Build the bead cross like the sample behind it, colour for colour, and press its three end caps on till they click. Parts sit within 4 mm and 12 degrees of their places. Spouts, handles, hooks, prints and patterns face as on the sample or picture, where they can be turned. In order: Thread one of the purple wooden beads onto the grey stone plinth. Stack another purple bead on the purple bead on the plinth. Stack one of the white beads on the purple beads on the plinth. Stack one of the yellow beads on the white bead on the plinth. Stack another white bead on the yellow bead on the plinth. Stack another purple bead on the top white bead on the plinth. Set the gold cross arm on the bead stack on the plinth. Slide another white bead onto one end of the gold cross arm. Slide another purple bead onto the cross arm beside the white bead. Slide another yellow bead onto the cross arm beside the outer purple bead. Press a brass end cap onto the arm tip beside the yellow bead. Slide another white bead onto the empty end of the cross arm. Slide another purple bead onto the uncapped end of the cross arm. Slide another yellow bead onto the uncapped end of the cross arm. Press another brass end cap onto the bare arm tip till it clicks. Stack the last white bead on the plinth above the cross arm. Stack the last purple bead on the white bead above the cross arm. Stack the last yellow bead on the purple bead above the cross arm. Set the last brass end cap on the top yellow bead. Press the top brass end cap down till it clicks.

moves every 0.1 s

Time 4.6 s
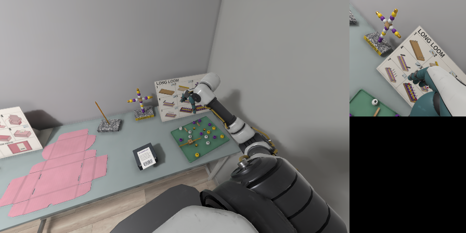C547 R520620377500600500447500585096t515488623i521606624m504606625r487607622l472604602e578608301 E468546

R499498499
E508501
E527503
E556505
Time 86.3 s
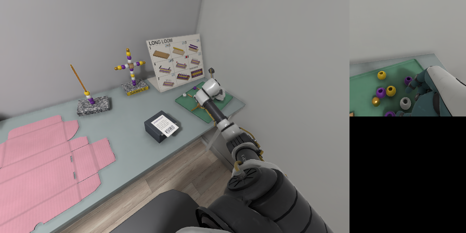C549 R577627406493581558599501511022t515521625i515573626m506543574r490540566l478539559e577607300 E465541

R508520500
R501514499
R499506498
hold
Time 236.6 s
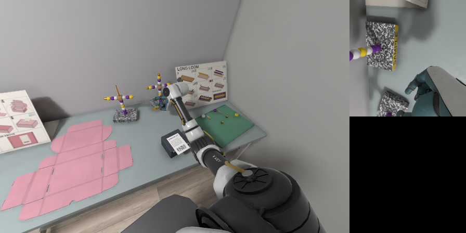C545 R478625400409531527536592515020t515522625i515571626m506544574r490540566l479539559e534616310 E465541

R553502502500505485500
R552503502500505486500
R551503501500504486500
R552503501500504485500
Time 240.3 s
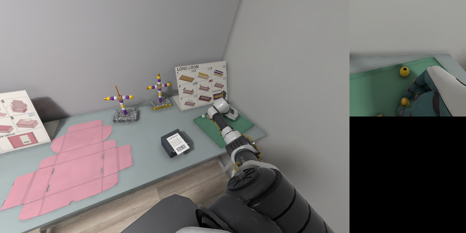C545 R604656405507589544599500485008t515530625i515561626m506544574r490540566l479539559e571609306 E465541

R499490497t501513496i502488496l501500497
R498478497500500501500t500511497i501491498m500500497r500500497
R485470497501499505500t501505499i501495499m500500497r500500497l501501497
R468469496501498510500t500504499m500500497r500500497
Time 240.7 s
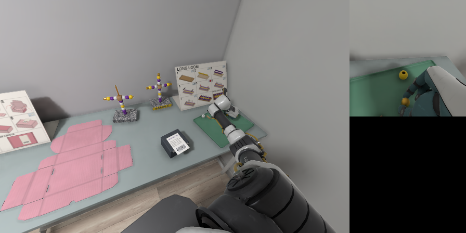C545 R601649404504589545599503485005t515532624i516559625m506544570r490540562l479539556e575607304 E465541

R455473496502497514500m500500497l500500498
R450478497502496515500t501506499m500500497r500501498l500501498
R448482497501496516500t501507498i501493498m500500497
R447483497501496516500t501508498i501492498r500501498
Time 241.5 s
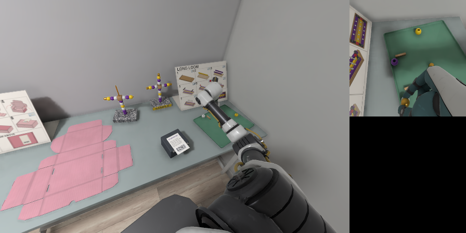C545 R556635402461579547589546496005t515532624i516559625m507545564r490542557l478542552e576606305 E465541

R447490497501496516500t501504499m500499501r500500501l501499501
R446490497501495516500t501505499i500495499m500499502r500500502l501499502
R447490497502496516500
R447491497502496516500i500495499m500500502
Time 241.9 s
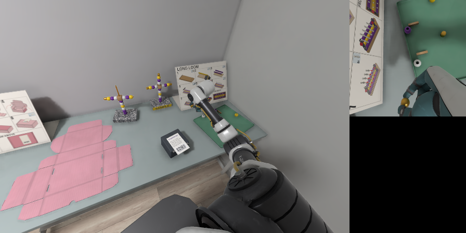C545 R532631401441567545576566502005t516531625i516560626m507544566r490542559l479541553e568610307 E465541

R446492497502496516500r500499501l500499501
R446492497502496516500
R447492497502496515500
R446492497502496515500t501504499m500500501l500500501
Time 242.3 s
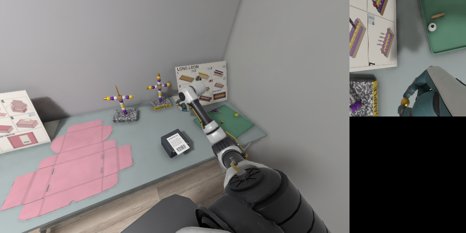C545 R508627401425550543558581508005t516532625i516560626m507544567r490541560l479540554e556615308 E465541

R445492497501496516500t500503500i500496499r500500501
R446493497501496516500t500502500m500500502
R446493497502496516500i501497499r500500502l501500501
R447493497502497515500m500500502l501500502
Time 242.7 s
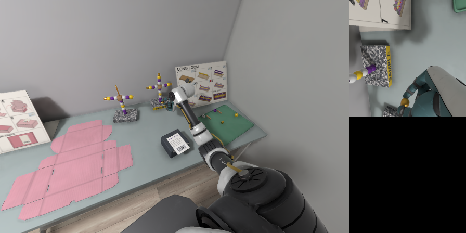C545 R484624400413529539537592512006t516531625i516560626m507544569r490541561l478540555e542618307 E465541

R446493497502497515500t500502499i500498499m500500502r500500502
R445493497502496516500m500499502r500500502l500499502
R447493497502496515500m500500502
R450493498502497514500t500504499i501495499
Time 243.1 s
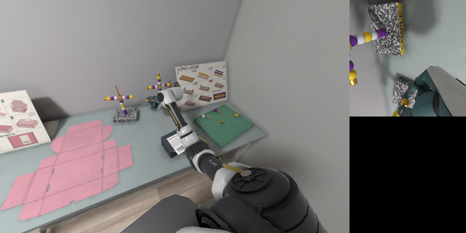C545 R460621399406508535514598516006t516531625i516560625m507543571r491541563l479539557e528620305 E465541

R460494498501497511500t500507498i501493498m500500499r499500499l500501499
R472495497501498508500t501510497i502490497m500500497r499500497l501501497
R485496498501499505500t501509498i501492498
Rt500504499i500495499m500500497r500500497
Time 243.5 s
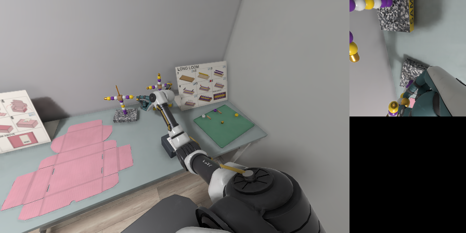C545 R447619398405495532501598518005t515532624i516559625m507544569r490541561l479540555e520619304 E465541

Rm500500497r500501498l500501498
Rm500500498r500501499l500500499
Rt501504499i501495498m499500500
R498498503500500501500
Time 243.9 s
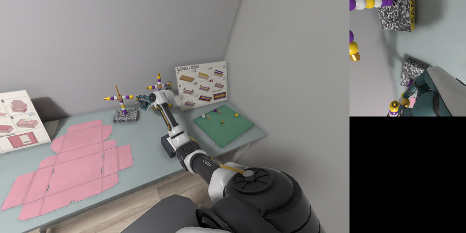C545 R447619399405495532500598518005t515531624i516559626m507544567r490541559l479540554e520619304 E465541

R496497508m500500501r500500501l500500501
R495496510499499502500
R495496510499499502500
R495497506500500501500t501506499
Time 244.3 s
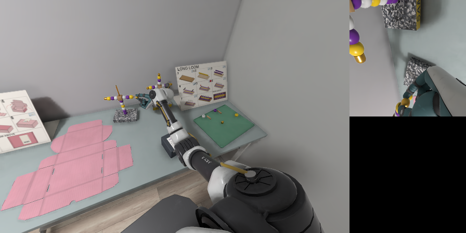C545 R445619403405492531497599517005t515531624i516559625m507544568r490541560l478540555e518615308 E465541

R493497500i501495499
R493498497r500500499
R493498497m500500499l501500499
R495498498t500504499
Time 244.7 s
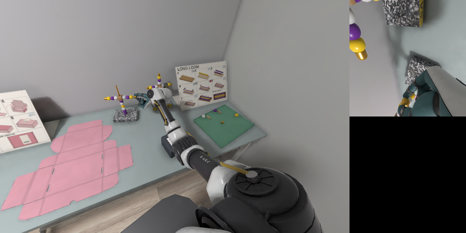C545 R443618403405492531497599517005t516532625i516560626m507544568r490541560l478540555e516614308 E465541

Ri500495498l501500500
Rm500500501r500500501
Rt501504499
hold
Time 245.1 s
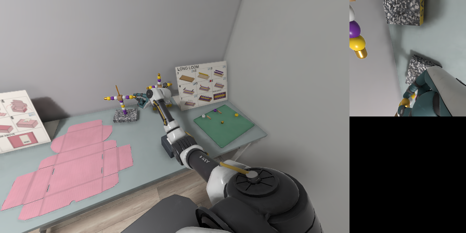C545 R442618403405492531497599517005t515531625i516559625m507544568r490541560l479540555e515614308 E465541

hold
hold
R498498498
R496498498t501505499i501495499
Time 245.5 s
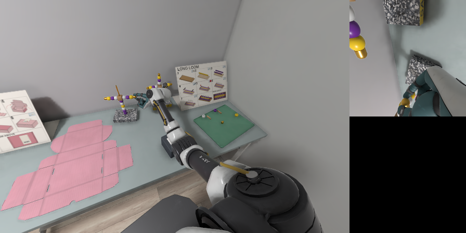C545 R442618403405492531497599517006t516531625i516559625m507544568r490541561l479540555e515614308 E465541

R495498498
R496498498t500505499m500500499r500500499
R496498498
Rt500506498
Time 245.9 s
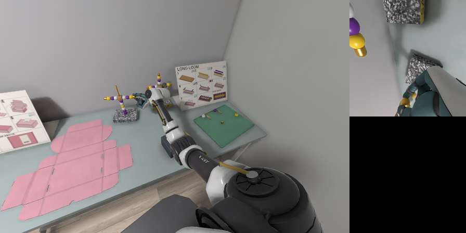C545 R440618403405492531497599517005t516531625i516559625m507544567r490541560l479540555e514614308 E465541

Ri501494498
Rt500504499i500496499
hold
R500498498m500500501
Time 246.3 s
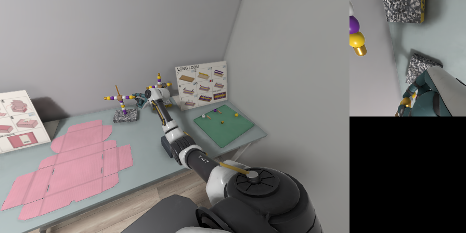C545 R440618403405492531497599517004t516532624i516558625m507544567r490541560l479540555e514614308 E465541

Ri501495498
Ri501496499
hold
hold
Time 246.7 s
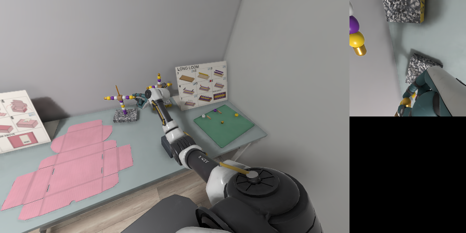C545 R440618403405492531497599517004t516532624i516558625m507544568r490541560l479540555e514614308 E465541

hold
hold
hold
hold
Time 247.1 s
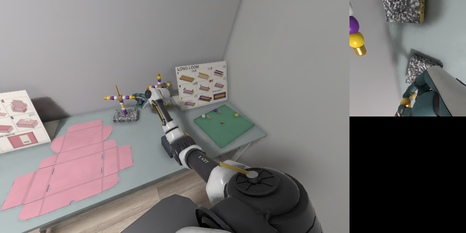C545 R440619403405492531497599517004t516532624i516559625m507544568r490541560l479540555e514614308 E465541

R502498499
R503498499
R503498499t500503500r500500501
Ri500497499l500500501
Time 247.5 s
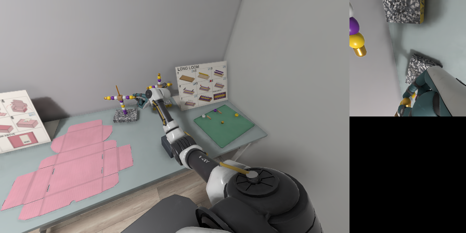C545 R441619403405492531497599517004t516532624i516559626m507544568r490541560l479540555e515614308 E465541

Rt500502499m500500501
Rt500502499i500498499m500500502r500500502
Rt500501499l500499502
Ri500499500m499500502r500499502
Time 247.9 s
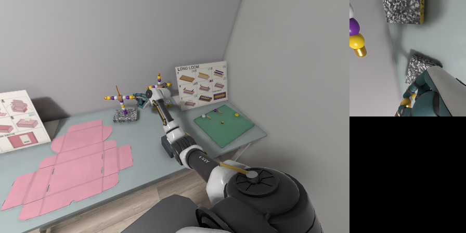C545 R441618403405492531497599517005t515532624i516559625m507544569r490541562l479540556e515614308 E465541

Rt501505499i501495499
Rt501506499i501493498m500500499r500500499l501501499
Rt501504499i501495498m500500497r500501498l501501498
hold
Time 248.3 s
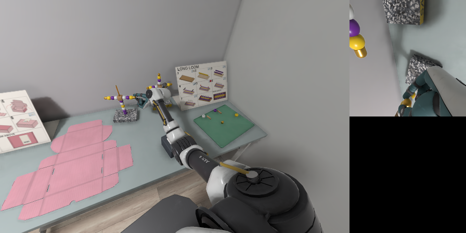C545 R441618403405492531497599517004t515532624i516558625m506544569r490541562l479540556e515614308 E465541

Ri500496499l500500499
hold
Rt500505499i500495499r500500499
Rt501504499l500500499
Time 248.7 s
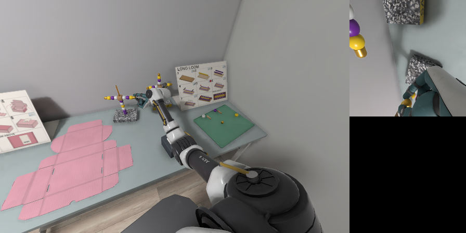C545 R441618403405492531497599517004t516533624i516558625m506544568r490541561l479540555e515614308 E465541

Ri501496499
R501498498
R502498499t500503500
R502498499t499498501i499505501m500500503r500499503l500499503
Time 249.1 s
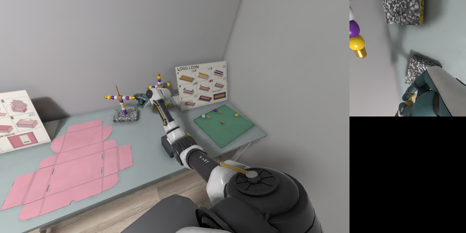C545 R442619403405492531497599517000t516536623i517555625m506544568r490541560l479540554e515614308 E465541

hold
hold
Rm500500502r500500502l500500502
Rm500500502r500500502
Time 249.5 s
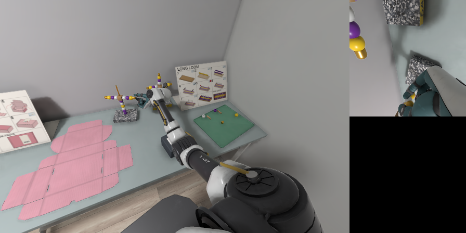C545 R442618403405492531497599517003t516534624i516560626m506544571r491540563l478539557e515614308 E465541

Rm500500502l501500502
Rm500500502r500500502
Rm500500502
hold
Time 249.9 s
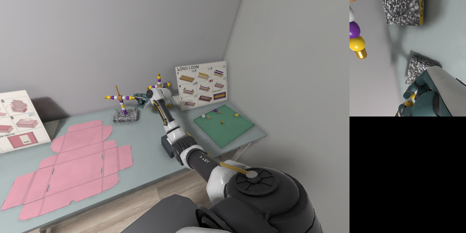C545 R442618403405492531497599517003t515533624i516560626m506544573r491540566l479539559e515614308 E465541

hold
hold
hold
hold
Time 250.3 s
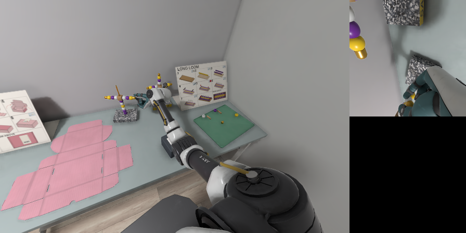C545 R442618403405492531497599517003t515533624i516560626m506544574r491540566l479539559e515614308 E465541

hold
hold
hold
Rt499492500i499508500
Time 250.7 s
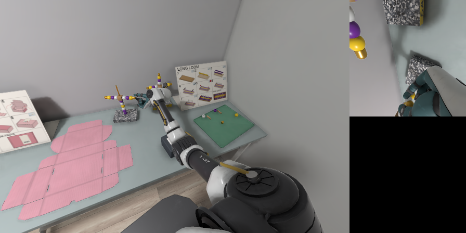C545 R442618403405492531497599517004t515533624i516560626m506544574r491540566l479539559e515614308 E465541

hold
Rt500493500
hold
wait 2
R499498497
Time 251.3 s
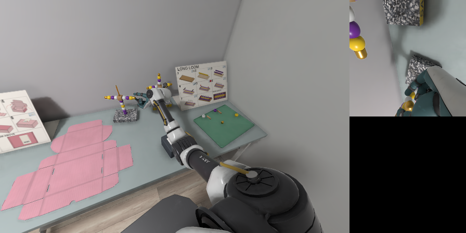C545 R442618403405492531497599517015t515525624i515568626m506544574r491540566l479539559e515614308 E465541

R498499494
R497500492
R497499491
R498499492
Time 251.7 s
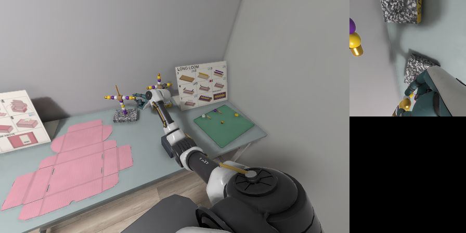C545 R441619401405492531497599517015t515525624i515568626m506544574r491540566l479539559e515616306 E465541

R499499495
hold
hold
R499498500t500506500i501494500
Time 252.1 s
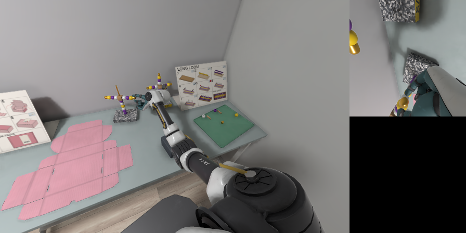C545 R441619400405492531497599517015t515525624i515568626m506544574r491540566l479539559e515616305 E465541

R499497500
Ri501494500
Rt500501500
Rt500505498i500494498m500500499r499500499l500500499
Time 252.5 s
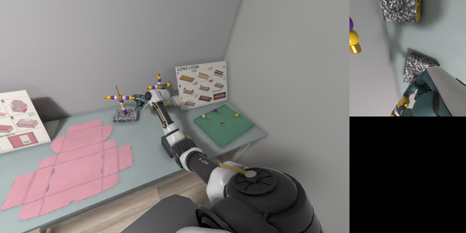C545 R441619400405492531497599517007t515530624i516562626m506544574r491540566l479539559e515616306 E465541

Rt501510497i501490497m500500497r500500497l500500497
hold
Rm500500497r500500497
R500498499500499500500m500500497r500500497l501501498
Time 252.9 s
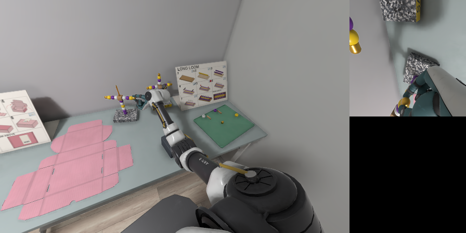C545 R441619400405492531497599517005t515532624i516559625m506544571r490540563l479539557e515616306 E465541

R500498500500498500500t500505499i500496499m500500497l501501498
R500498501500498500500t500504499i500497499m500500497r500500497l500501498
R500498501500498500500m500500497r500501498l500501498
R500498501500498500500
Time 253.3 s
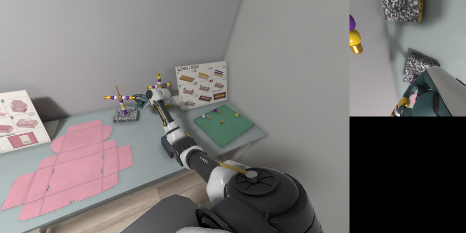C545 R441619401404492528497599517005t515532624i516560625m507544568r490540560l479540554e515615307 E465541

R500497501500498500500
R500498500500498500500
R500498500501498500500
R500498501501497500500
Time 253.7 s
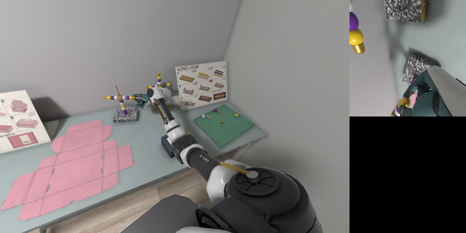C545 R441619402404492525496599517005t515532624i516560625m507544567r491541559l479541553e515613309 E465541

R500498501500497500500
R500498501500498500500
R500498500500498500500
R500498500500498500500
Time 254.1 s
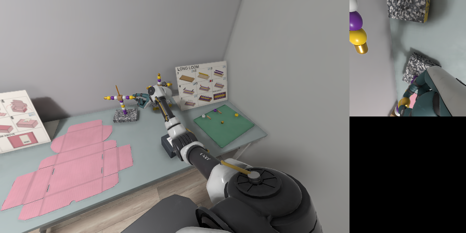C545 R441619403403492521496599517005t515532624i516560625m507544567r491541559l479541553e515611311 E465541

R500498500500498500500
R500498500
hold
hold
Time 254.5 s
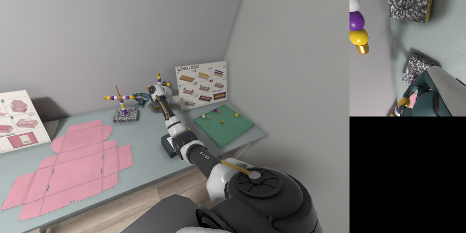C545 R441619403402492520495599516005t515532624i516560625m507544567r491541559l479541553e515610312 E465541

hold
hold
hold
hold
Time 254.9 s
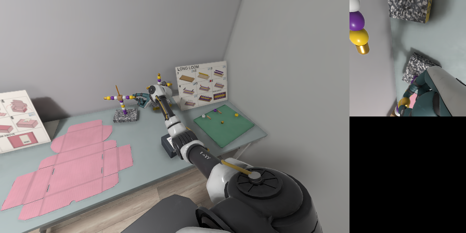C545 R441619403402492520495599516005t515532624i516560625m507544567r491541559l479541553e515610312 E465541

R501498499
R503498499
hold
Ri501495499
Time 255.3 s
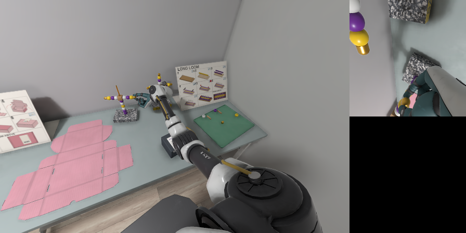C545 R441619403402492520495599516005t515532624i516560625m507544567r491541559l479541553e516610312 E465541

Rt501506499i501494498
Rt501507499i501493498m500500499r499501499l500500499
Rt501508498i501492497m500500498r499501498
Rt501509497i501491497m500500497l500501498
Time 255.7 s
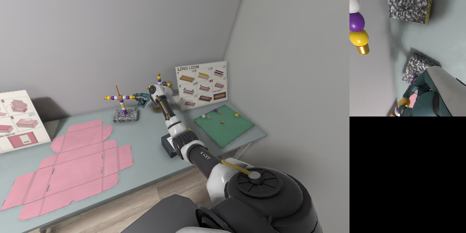C545 R441619403402492520495599516005t515532624i516560625m507544566r490542558l479541553e516610312 E465541

Rt502509497r500501498
Rt502510497i502490497m500501498r500501498
Rt502511497l500500499
hold
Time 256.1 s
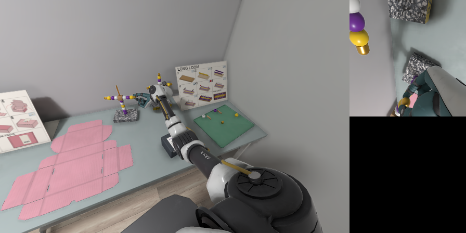C545 R441619403402492520495599516005t515532624i516559625m507545563r490543556l478542551e516610312 E465541

hold
Rt501510497
hold
hold
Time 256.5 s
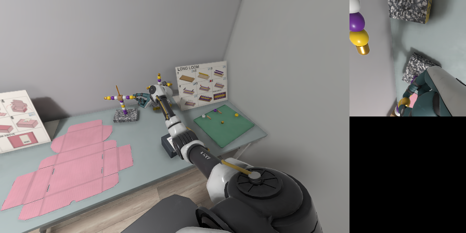C545 R441619403402492520495599516005t515533624i516559625m507545563r490543556l478542551e516610312 E465541

Rt501509498i501491498
hold
Rt501508498i500492497
Rt501506499i500494498
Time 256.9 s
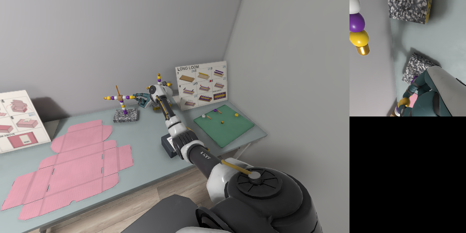C545 R441619403402492520495599516005t515532624i516559625m507545563r490543556l478542551e516610312 E465541

Rt501505498i500495498m500500501r500500501l501500501
Rt501504499i500497499m500499502r500500502l501499502
Rt501503499i500498499m500499504r500499503l501499503
Ri500497499m500499504r500499503l500499503
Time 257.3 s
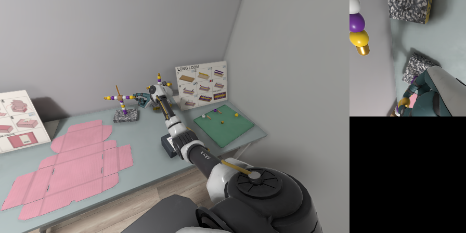C545 R441619403402492520495599516006t515532624i516560625m507544566r490542559l479541553e516610312 E465541

Rt501505499i501496499
Rt501507498i501493498
Rt501508498i501492498m500500499r500500499l500500499
Rm500501498r500501498l500501498
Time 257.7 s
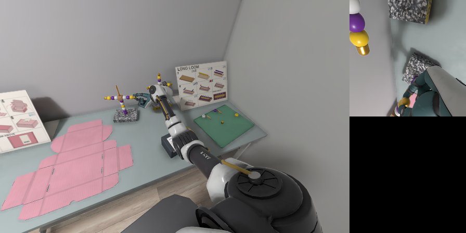C545 R441619403402492520495599516005t515532624i516560625m507544567r490542560l478540554e516610312 E465541

Ri501493498
Rt501506498i501494498m500500498
Rt501505499i501496499m500500499l501500500
Rm500500501r500499501
